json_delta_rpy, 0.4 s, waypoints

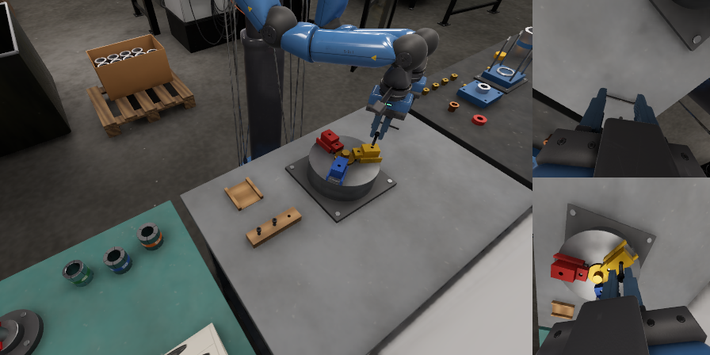R 459 222 184, 0 0 -100, 59 81 0, 12. L 299 375 118, 0 0 -100, -59 -81 0, 46. Base. Camera 1010 -177 715, -64 10 -76, 17 99 -1

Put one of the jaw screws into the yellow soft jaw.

{"right": {"position": {"x": 0.5, "y": 0.2, "z": -6.0}, "rotation": {"roll": 0.0, "pitch": 0.0, "yaw": -0.1}, "grip": 0.00}, "left": {"position": {"x": -0.2, "y": -0.2, "z": 0.2}}}
